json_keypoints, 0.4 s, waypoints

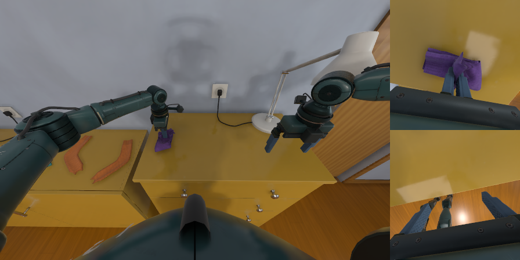R 382 -301 542, 1 -1 -100, 0 -100 1, 110. L 560 144 429, -1 0 -100, -100 -4 1, 6. Base. Head 0 43. Camera 112 0 877, 73 0 -68, 0 -100 0
{"right": {"points": [381.2, -300.4, 661.7, 382.4, -236.1, 541.3, 382.4, -366.1, 542.0]}, "left": {"points": [560.6, 144.4, 549.2, 546.5, 143.5, 429.3, 572.6, 144.6, 429.0]}, "base": [0.0, 0.0, 0.000], "head": [-0.001, 0.752]}

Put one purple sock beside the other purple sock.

{"right": {"points": [381.5, -300.7, 661.4, 382.7, -236.4, 541.1, 382.6, -366.4, 541.8]}, "left": {"points": [566.5, 144.4, 538.2, 553.6, 143.9, 418.2, 579.3, 144.2, 418.2]}, "base": [-0.1, 0.2, 0.000], "head": [0.000, 0.752]}
